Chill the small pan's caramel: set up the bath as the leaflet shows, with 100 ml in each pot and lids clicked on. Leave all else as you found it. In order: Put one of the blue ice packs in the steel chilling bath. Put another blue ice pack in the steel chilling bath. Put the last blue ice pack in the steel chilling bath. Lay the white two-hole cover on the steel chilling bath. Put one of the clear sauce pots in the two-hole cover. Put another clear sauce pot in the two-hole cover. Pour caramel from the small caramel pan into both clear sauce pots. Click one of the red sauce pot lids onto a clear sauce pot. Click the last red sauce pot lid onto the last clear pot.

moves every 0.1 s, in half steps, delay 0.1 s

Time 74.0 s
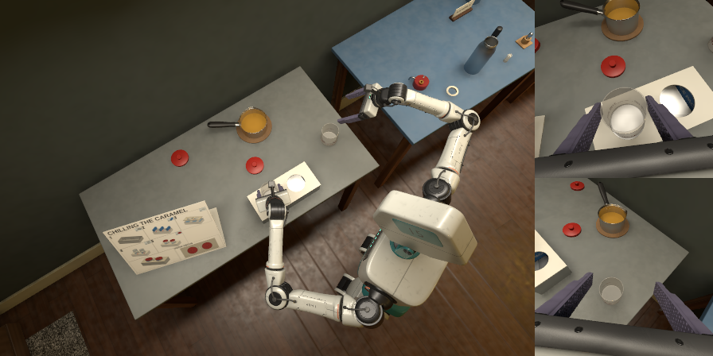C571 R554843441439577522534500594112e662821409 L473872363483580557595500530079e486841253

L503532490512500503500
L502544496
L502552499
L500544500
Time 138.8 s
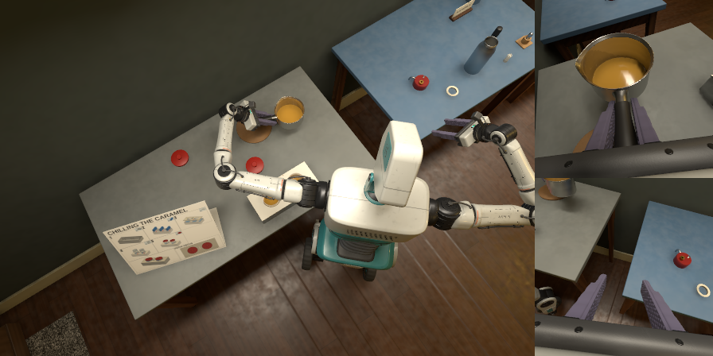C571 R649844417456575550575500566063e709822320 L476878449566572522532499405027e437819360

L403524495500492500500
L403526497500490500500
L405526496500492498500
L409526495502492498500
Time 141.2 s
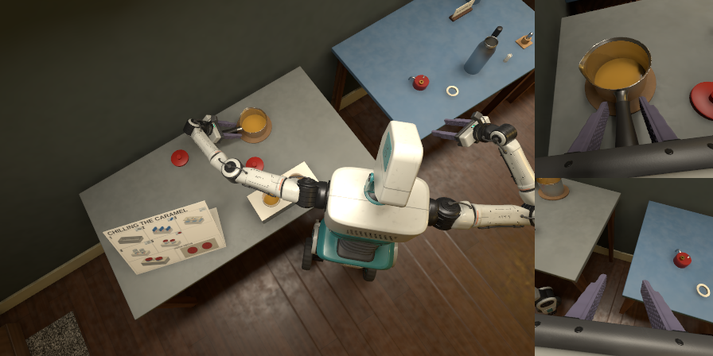C571 R649844417456575550575500566063e709822320 L432893446562573529543500410056e442835371

L484412501500496500500
L480430511500486500500
L474454520500476502500
L469470525503468503500
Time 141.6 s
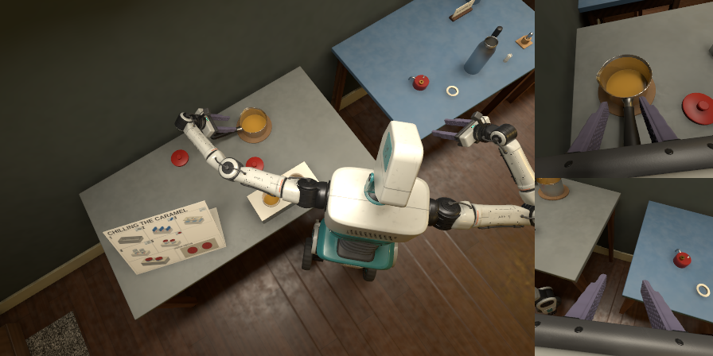C571 R649844417456575550575500566063e709822320 L428876447559573533549500413056e440829370

L467478526503464503500
L462480525503462503500
L458480522503462503500
L452478515501462504500
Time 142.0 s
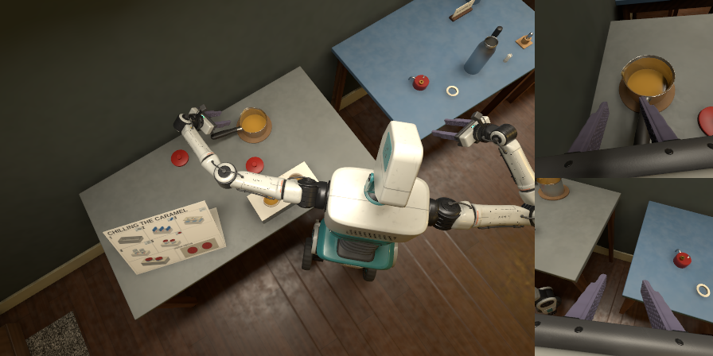C571 R649844417456575550575500566063e709822320 L420872452546574549571503429056e437821362

L453476508505462503500e494450462
L458478505512464499500
L461478498518466496500
L462478494518466496500
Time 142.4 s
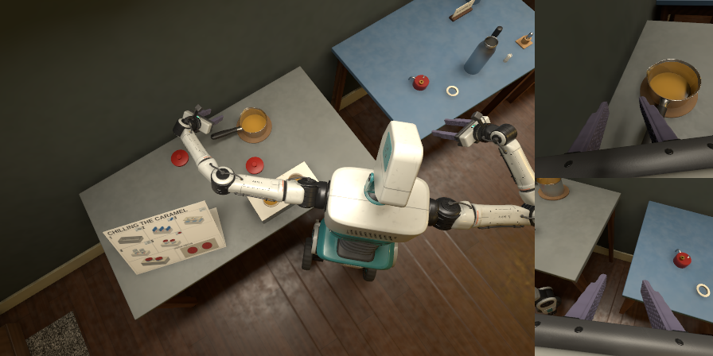C571 R649844417456575550575500566063e709822320 L411867453530571563587507452056e436810353

L461476492518466496500
L459474489517468494500
L456474485519468494500
L455476483518466496500
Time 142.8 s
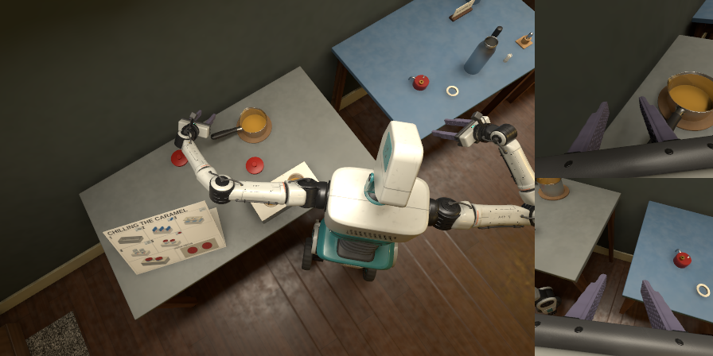C571 R649844417456575550575500566063e709822320 L402861451514561578597508476056e437802342

L457480483518466496500
L457484481518468496500
L457490481518468496500
L456494479517466494500
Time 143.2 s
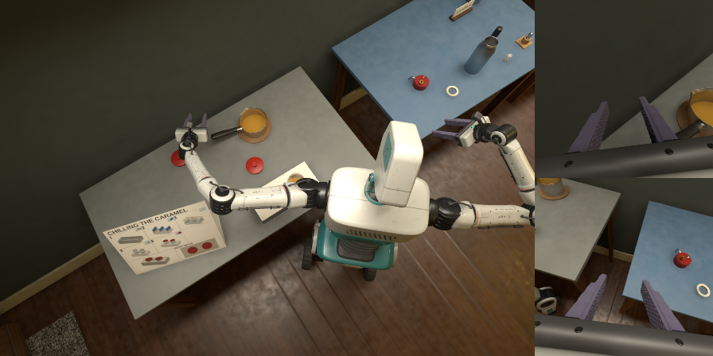C571 R649844417456575550575500566063e709822320 L392857447495550587600506502056e438801332

L461498480513466495500
L465504481507466494500
L468510483501464494500
L469514482498464492500
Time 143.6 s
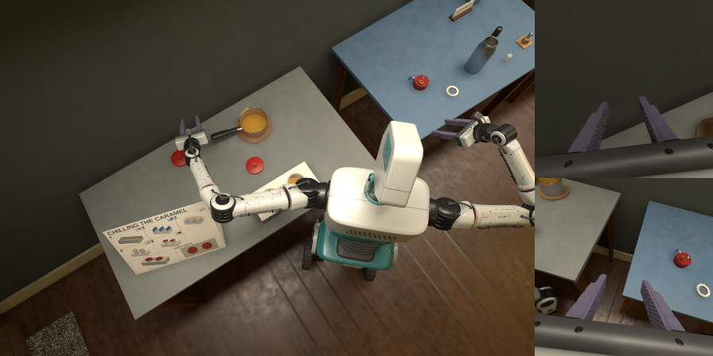C571 R649844417456575550575500566063e709822320 L384858442474543586596501528056e439802325

L471516482496464491500
L471518480494464491500
L473522479494464491500
L475524481496464491500
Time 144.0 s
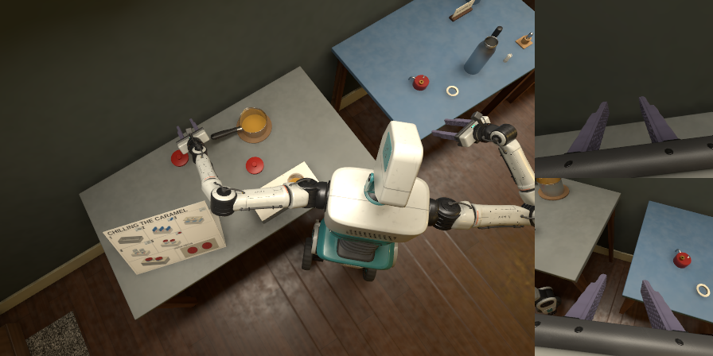C571 R649844417456575550575500566063e709822320 L378861438455548575584496553056e441794329

L475526479496462491500
L477528478494462491500
L477528478494464491500
L477530478496464491500
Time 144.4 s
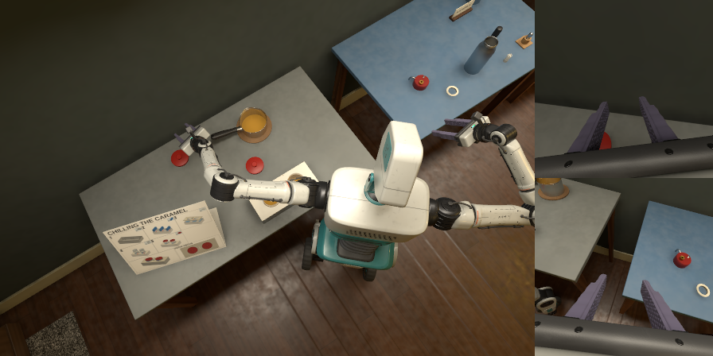C571 R649844417456575550575500566063e709822320 L372867434439554558566493575056e442787340

L477532478496464491500
L479534478494464491500e503504551
L479532478494464491500e500512545
L481532478496464491500
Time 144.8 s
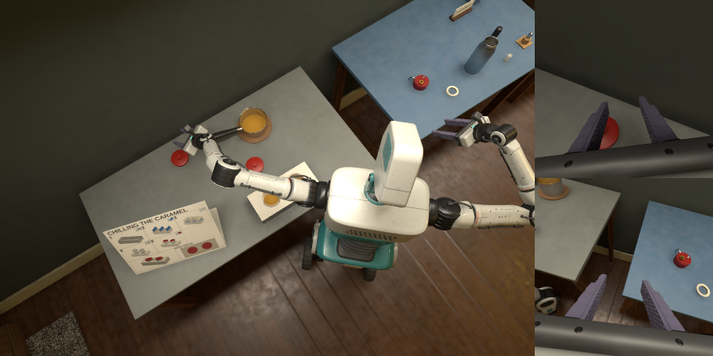C571 R649844417456575550575500566063e709822320 L367874429430560538543492590056e443786351

L480532476496464491500
L480534476494464491500
L481532478494462491500
L483532477496462491500
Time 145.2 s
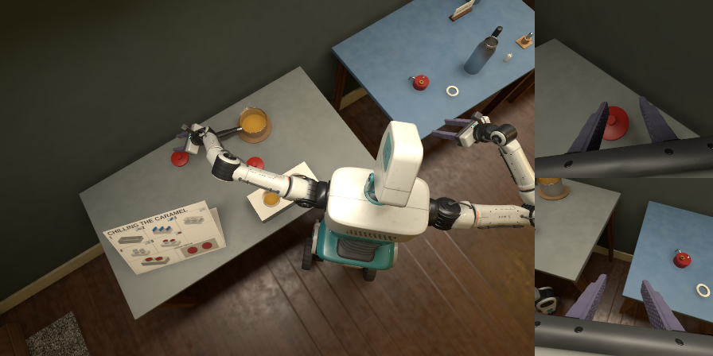C571 R649844417456575550575500566063e709822320 L363881424427566516516494599056e442791359

L483532477496464491500
L483530479496466491500
L486526485496470493500
L488518484497476497500e487594495
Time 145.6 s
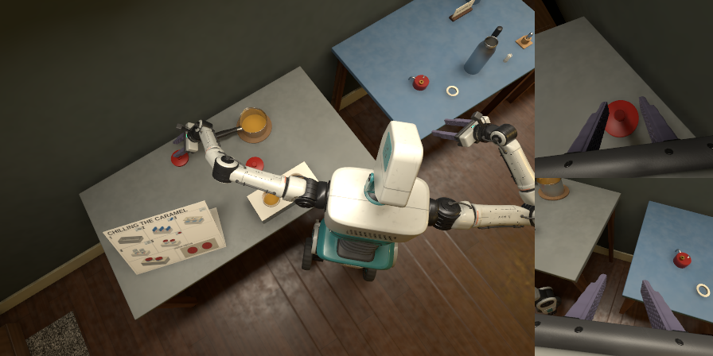C571 R649844417456575550575500566063e709822320 L360888419431572494488497599056e439805363

L486512485498482498500e492614483
L489510488500484498500
L496514491497484497500
L500508502
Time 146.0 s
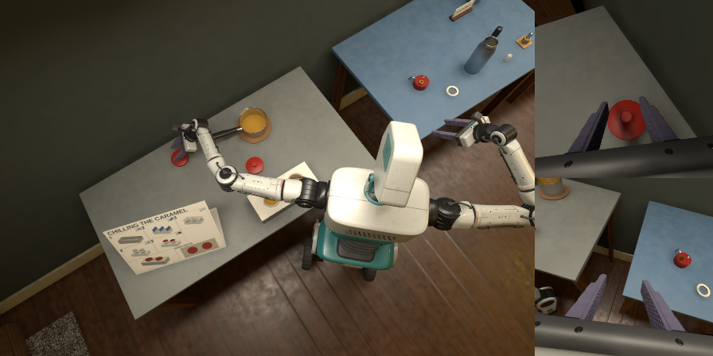C571 R649844417456575550575500566063e709822320 L357891415435574483474499596056e437828361

hold
L498498500500500502500
hold
hold
